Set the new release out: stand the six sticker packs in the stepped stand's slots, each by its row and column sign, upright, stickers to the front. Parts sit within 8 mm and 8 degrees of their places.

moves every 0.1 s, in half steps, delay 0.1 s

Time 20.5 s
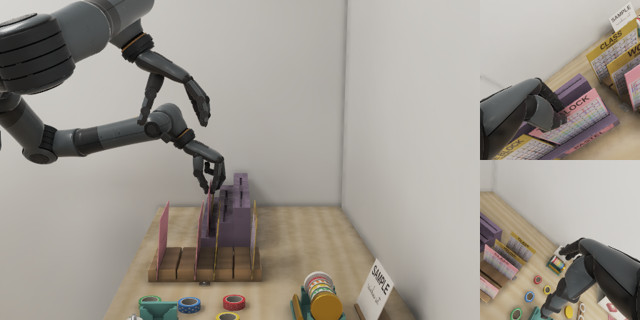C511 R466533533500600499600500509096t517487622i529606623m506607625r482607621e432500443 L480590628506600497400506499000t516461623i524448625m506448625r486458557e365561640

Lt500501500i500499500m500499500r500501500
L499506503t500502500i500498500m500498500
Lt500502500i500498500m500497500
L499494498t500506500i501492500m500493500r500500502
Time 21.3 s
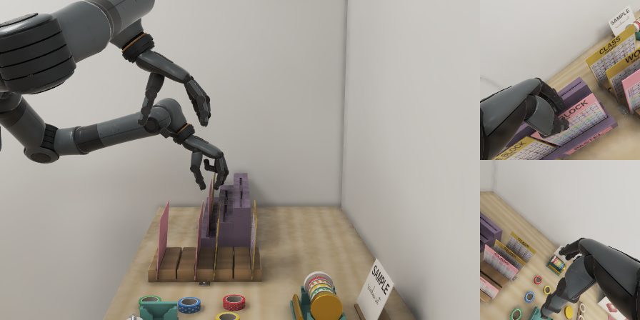C511 R467532533500600499600500509096t517487622i529606623m506607625r482607621e432500443 L479585625506600497400506499020t516472624i525435625m506436625r487459562e365561640

L508452403501500504500
L512462395501500504500r500500502
L514472394503500503500t501500500
L516482394504500505500
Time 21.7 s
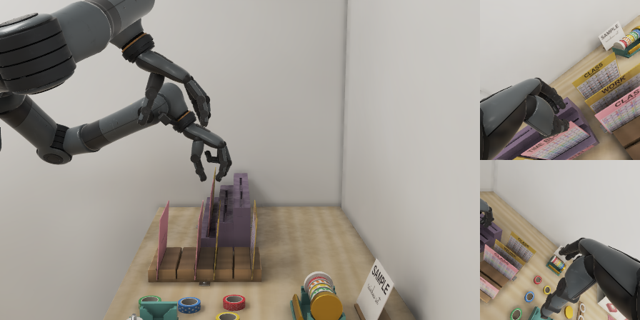C511 R467533533500600499600500509096t517487622i529606623m506607625r482607621e432500443 L482575604504600498400504499021t516472624i525434625m506435625r487460566e375561637

L517494391502500506500r500500501
L516506394
L511522410501500502500
L506534431
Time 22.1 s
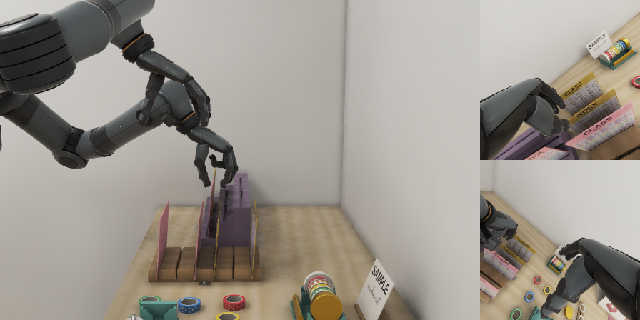C511 R467533533500600499600500509096t517487622i529606623m506607625r482607621e432500443 L485575581501600500400501499021t517472624i525434625m506435625r487460567e389562628

L502534459
L500524483
L499514498
L500508500
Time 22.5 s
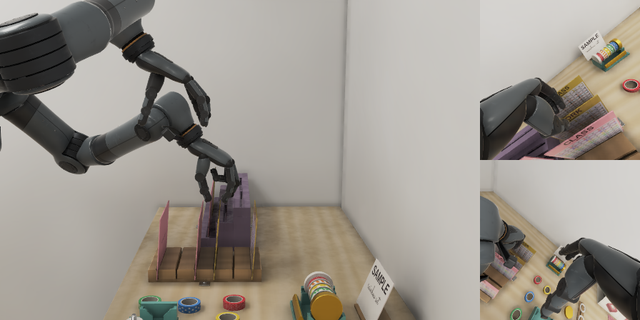C511 R467533533500600499600500509096t517487622i529606623m506607625r482607621e432500443 L486581573500600501400500499021t517472624i525434625m506435625r487460567e392564623

hold
hold
hold
L498516501t500495500i499507500m500505500
L498534501
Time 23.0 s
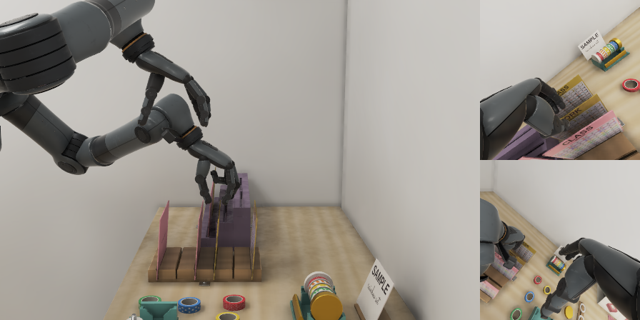C511 R467533533500600499600500509096t517487622i529606623m506607625r482607621e432500443 L486582573500600500400500499021t517472624i525434625m506435625r487460567e392565623

L500540500t500495500i499507500m500505500
L500536500t500495500i499507499m500505500
L500524500t500496500i499507499m500505500
L500512500t500495500i499507500m500505500
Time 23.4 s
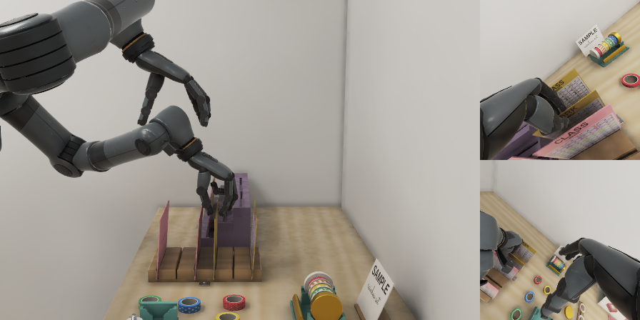C511 R467533533500600499600500509096t517487622i529606623m506607625r482607621e432500443 L486590573500600500400500499009t517467624i524442625m506440625r487460567e389567622

Lt500495500m500506500
Lt500495500m500505500
L500498500t500497499i500504498m500501499
L500494500t501492496i499507497m500502497r500500498
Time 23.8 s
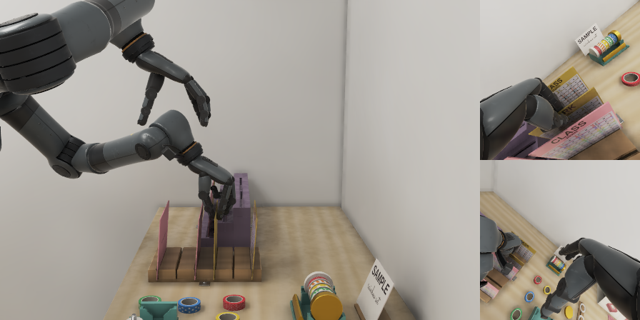C511 R467533533500600499600500509096t517487622i529606623m506607625r482607621e432500443 L486591573500600500400500499000t517463624i524447626m506447625r487460567e389567622

L500484500t501486494i499509496m500505496r500500497
L500472500t502485494i499509496
L500464500r500500497
L500462500r500500497e514486508
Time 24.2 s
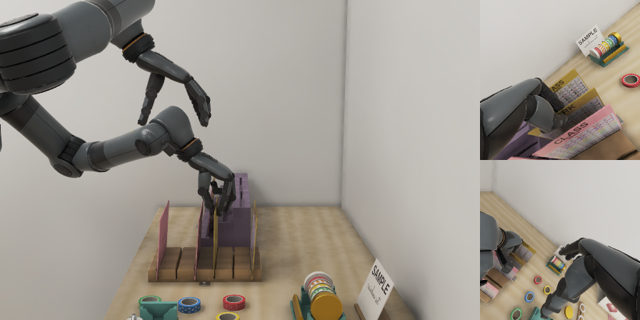C511 R467533533500600499600500509096t517487622i529606623m506607625r482607621e432500443 L486588573500600500400500499000t517462623i524448625m506447623r487460564e390566622

L500472500
L500484500i499509497r500500497
hold
hold
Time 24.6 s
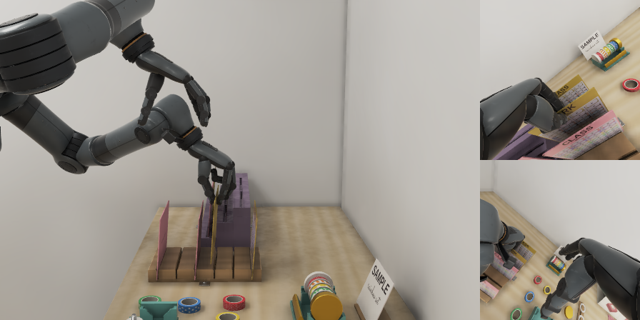C511 R467533533500600499600500509096t517487622i529606623m506607625r482607621e432500443 L486582573500600500400500499000t517461623i524448625m506447623r487460561e392564623

Lr500499497
hold
L500496500
L498478501
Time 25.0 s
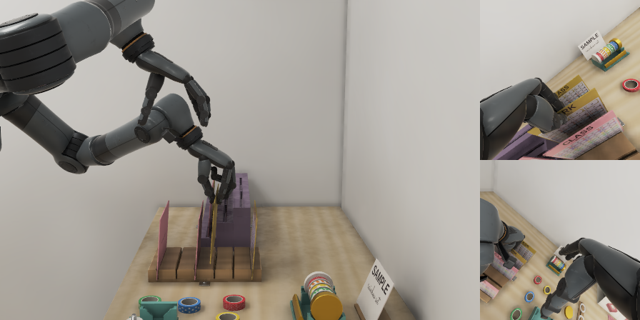C511 R467533533500600499600500509096t517487622i529606623m506607625r482607621e432500443 L486582573500600500400500499000t517461623i524448625m506447623r487459558e392564623

L499454503r500499499
L500426513
L501406525500502500500
L501404547
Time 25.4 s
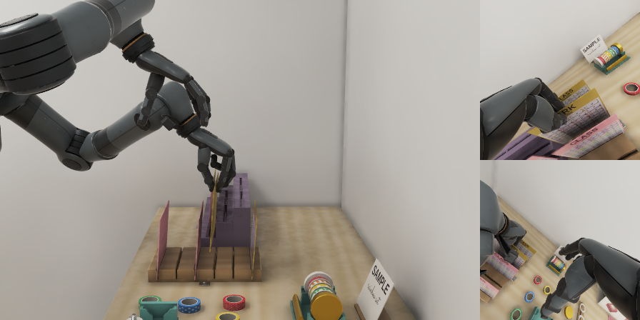C511 R467533533500600499600500509096t517487622i529606623m506607625r482607621e432500443 L486572575500600500400500499000t517461623i524448625m506447623r487458557e395562624

L502416568
L505434586
L505452599502500499500
L503468606503498497500
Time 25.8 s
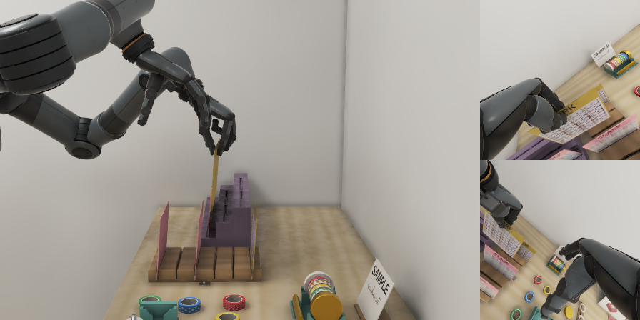C511 R467533533500600499600500509096t517487622i529606623m506607625r482607621e432500443 L486554588500600500400500500000t517461623i524448625m506447623r487458557e397555629

L505478609503498497500i499510496m500504499r500499500
L505488609503500497500
L505494609505500496500
L507500610504498494500
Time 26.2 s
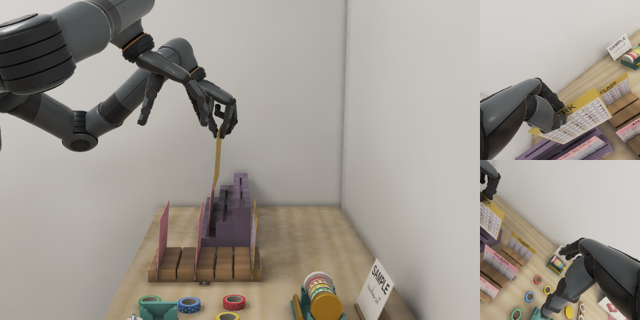C511 R467533533500600499600500509096t517487622i529606623m506607625r482607621e432500443 L487549612502600502400502499000t517461623i524449625m506447624r486457557e391552636

L505506611504498494500
L505512609505500496500
L504516607
L504522607503500497500
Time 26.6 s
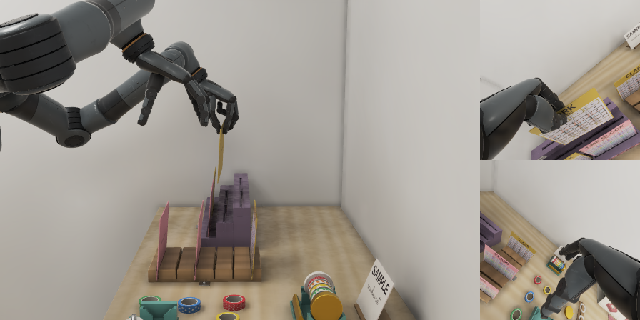C511 R467533533500600499600500509096t517487622i529606623m506607625r482607621e432500443 L488550637506600505400506499000t517461623i524449625m506447624r486457557e384550642

L505530605
L505540603
L504550595
L502560568
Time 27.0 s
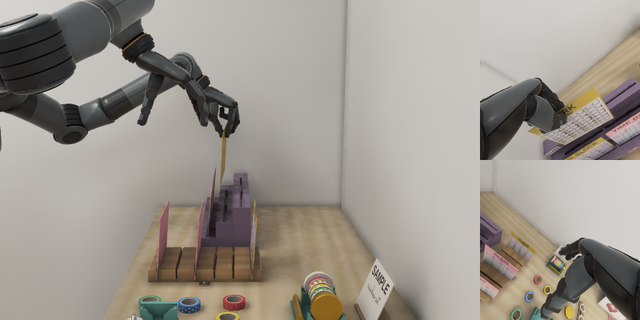C511 R467533533500600499600500509096t517487622i529606623m506607625r482607621e432500443 L489557660507600506400507499000t517461623i524449625m506447624r486457557e382548644

L501562542
L500550517
L499530503
L499514498
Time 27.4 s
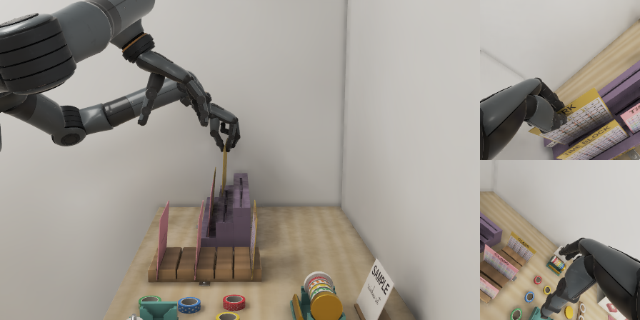C511 R467533533500600499600500509096t517487622i529606623m506607625r482607621e432500443 L489569671507600506400507499000t517461623i524449625m506447624r486457557e381549643

L500506500
L500502500
hold
hold
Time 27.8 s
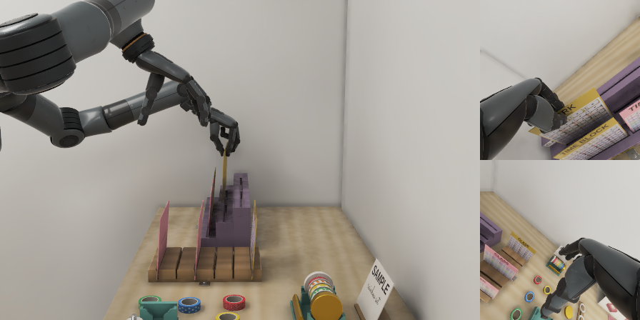C511 R467533533500600499600500509096t517487622i529606623m506607625r482607621e432500443 L489572671507600506400507499000t517461623i524449625m506447624r486457557e380550643

hold
hold
L499498498
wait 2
L506498504500494500500
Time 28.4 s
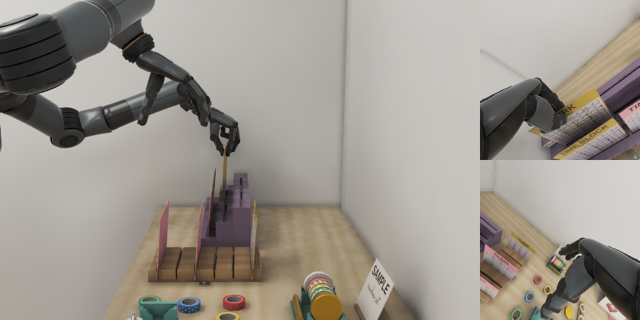C511 R467533533500600499600500509096t517487622i529606623m506607625r482607621e432500443 L489571671507600506400507499000t517461623i524449625m506447624r486457557e380550643

L512496508499490498500
L508500505
L503508501
L498512501
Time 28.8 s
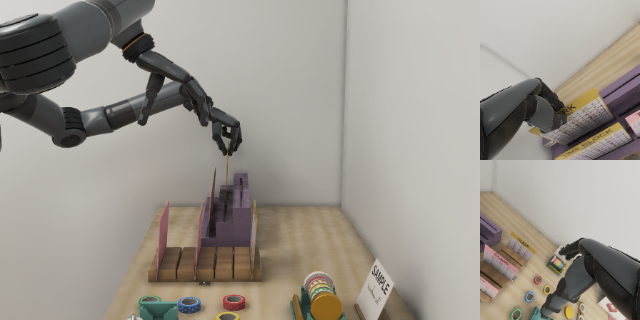C511 R467533533500600499600500509096t517487622i529606623m506607625r482607621e432500443 L491572672508600506400508495000t517461623i524449625m506447624r486457557e381550643

L498514501
L499514496
L497514493499500498500
L497514497497500497500
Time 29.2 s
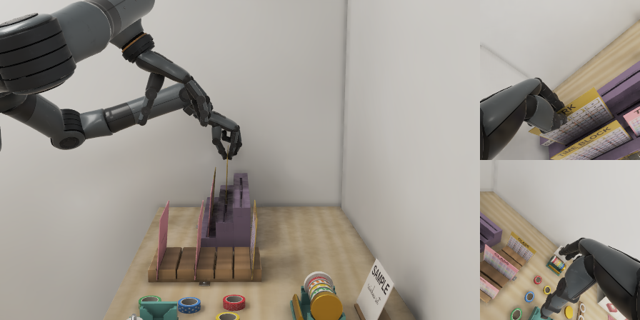C511 R467533533500600499600500509096t517487622i529606623m506607625r482607621e432500443 L491575671508599506400508495000t517461623i524449625m506447624r486457557e381551642

L496518506495498498500
L496522512493498498500
L498520511493500498500t503486495m500504498
L500512506
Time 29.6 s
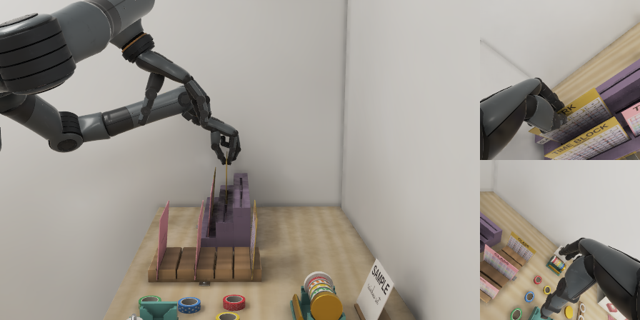C511 R467533533500600499600500509096t517487622i529606623m506607625r482607621e432500443 L490579673510600502401510494000t517461623i524449625m506447624r486457557e380553642

hold
hold
hold
Lt502493498i500505498m500502499
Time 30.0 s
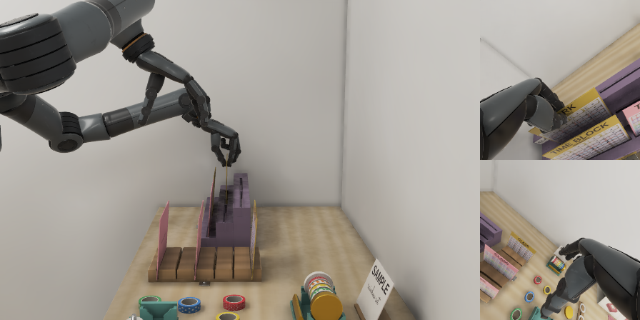C511 R467533533500600499600500509096t517487622i529606623m506607625r482607621e432500443 L490580673510599501401510494000t517462623i524449625m506447624r486457557e380553641

Lt499500500i500501500m500501500
Lt500501500i500499500m500499500
Lt500501500i500498500m500498500
L500498500t500502500i500495501m500497500
L499492498t500502499i500498499m500497500
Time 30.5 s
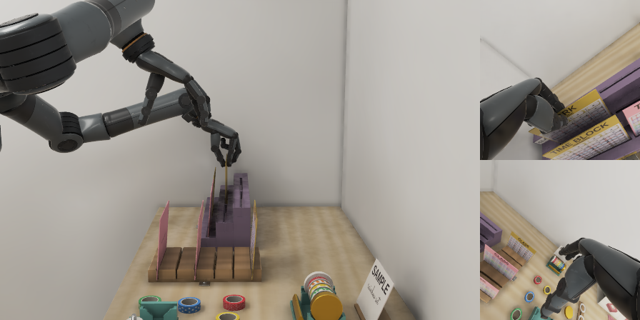C511 R467533533500600499600500509096t517487622i529606623m506607625r482607621e432500443 L490580673510599501401510494001t517465624i524449625m506446624r486457557e380553641

L499478496t500508499i501485499m500491500r500501504
L498462488t500509500m500491500r500501505
L493446464t500506501i501488500r500501505
L487440437t500501500r500501505
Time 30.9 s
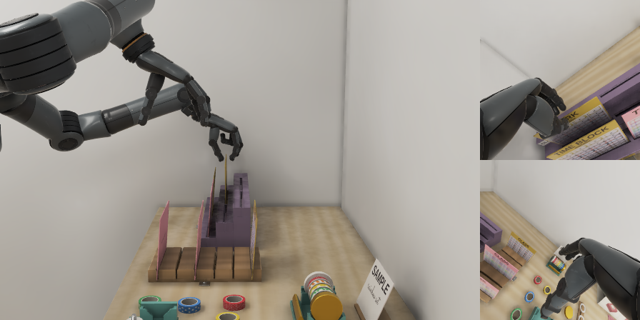C511 R467533533500600499600500509096t517487622i529606623m506607625r482607621e432500443 L490574671510599501401510494019t517472623i525437624m506437624r487458560e380552642

L479450416t500499500r500501505
L475466405m500499500r500501504
L469482401499502503500
L465490402500502504500
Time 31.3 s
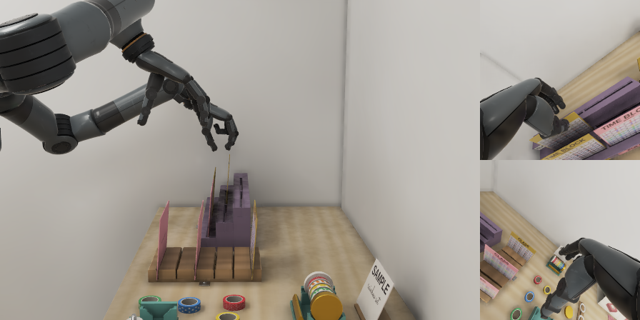C511 R467533533500600499600500509096t517487622i529606623m506607625r482607621e432500443 L485564652510599502401510494021t517472623i525434625m506435624r487459566e375555642

L463496403500502504500
L463500401498504505500e483514496
L460506400498504507500
L457506403498504507500
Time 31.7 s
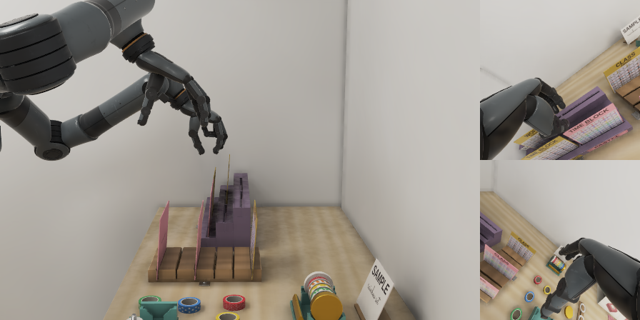C511 R467533533500600499600500509096t517487622i529606623m506607625r482607621e432501443 L477563631507600501400507496021t517472623i525434625m506434624r487459566e371559641

L458510405
L458512405498502505500
L458516405498504507500
L458518407500504506500
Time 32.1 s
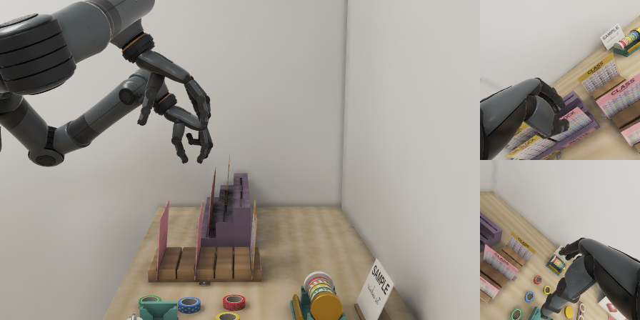C511 R467533533500600499600500509096t517487622i529606623m506607625r482607621e432501443 L468566609504600500400504497021t517472623i525434625m506434624r487459566e369562638

L458520407500502504500
L460524406499502503500
L461530408499502503500
L465536413
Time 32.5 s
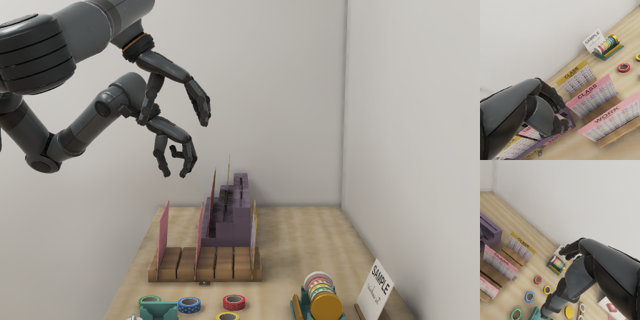C511 R467533533500600499600500509096t517487622i529606623m506607625r482607621e432501443 L459571589501600500400501499021t517472623i525434625m506434624r487459566e369566634

L474542426
L483544444
L492536467
L497524486
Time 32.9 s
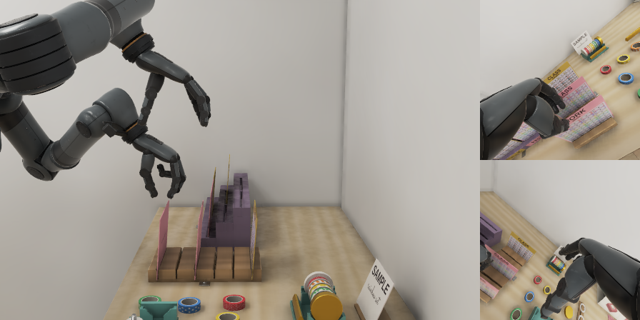C511 R467533533500600499600500509096t517487622i529606623m506607625r482607621e432501443 L454580574500600500400500499021t517472623i525434625m506434624r487459566e369570630

L499514496
L500506500
hold
hold
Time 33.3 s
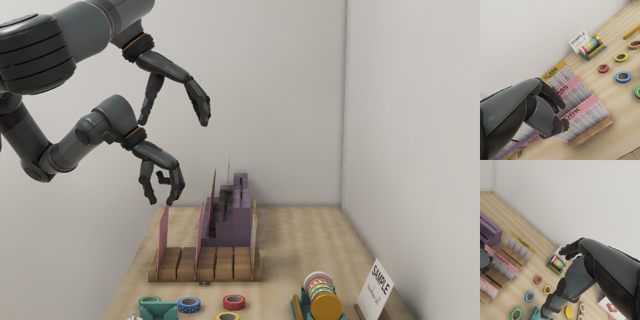C511 R467533533500600499600500509096t517487622i529606623m506607625r482607621e432501443 L454582573500600500400500500021t517472623i525434625m506434624r487459566e368571629

L500516500t500498500i500503500m500502500
L500532500t500496500i499505500m500505500
L498540501i499506500
L498538501t500497500i499506500m500505500
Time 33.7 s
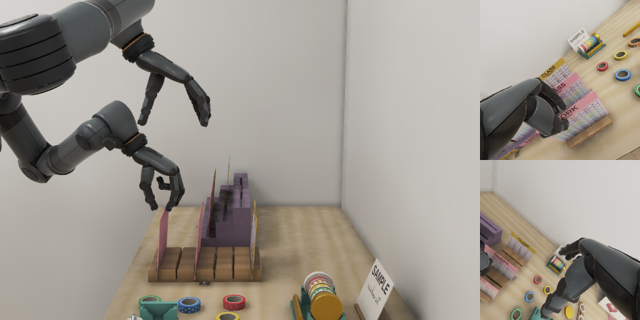C511 R467533533500600499600500509096t517487622i529606623m506607625r482607621e432501443 L454587573500600500400500500016t517469623i525437625m506437625r487459566e366571629

L500530500t500497500i499506500m500505500
L500518500t500497500i499506499m500505500
Lt500497500i499506499m500505500
L500502500t500497500i500505500m500505500
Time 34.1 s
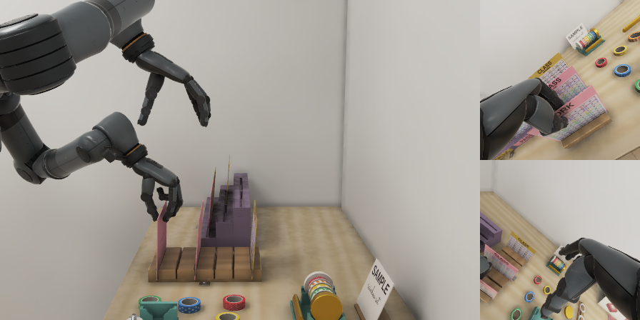C511 R467533533500600499600500509096t517487622i529606623m506607625r482607621e432501443 L454592573500600500400500500006t517466623i524444625m506443625r487459566e363572629

Lt500497500m500505500
Lt500496500
L500496500t500501500m500500499
L500492500t501495498i500504498m500502498
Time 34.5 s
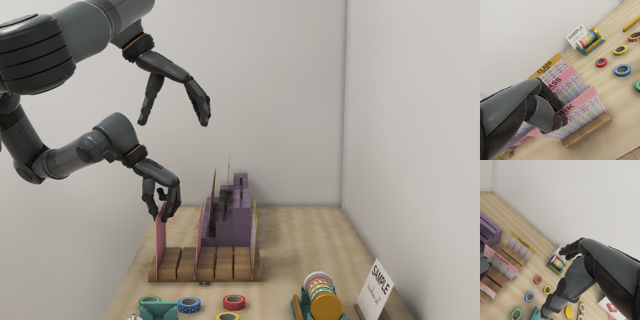C511 R467533533500600499600500509096t517487622i529606623m506607625r482607621e432501443 L454592573500600500400500500000t517464624i524447625m506447625r487459566e363572629

L500482500t501489496i499507497m500505497r500500497
L499474498t502485495i499508497m500507497
L500466500
L500464500r500500497
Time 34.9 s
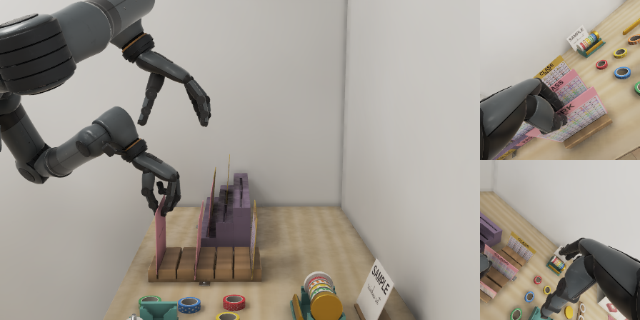C511 R467533533500600499600500509096t517487622i529606623m506607625r482607621e432501443 L454588573500600500400500500000t517463623i524449625m506449624r487459564e365572629

L500472500
L500484500r500500497
L500492500r500500497
hold
